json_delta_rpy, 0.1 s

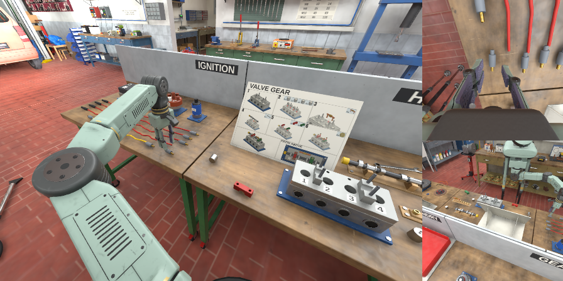R 703 378 66, 0 -1 -100, 94 -34 0, 37. Base. Head 18 38. Camera 238 27 504, 75 24 -62, 31 -95 0

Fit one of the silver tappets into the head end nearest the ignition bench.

{"arm": {"position": {"x": 0.0, "y": 0.5, "z": -2.0}}}
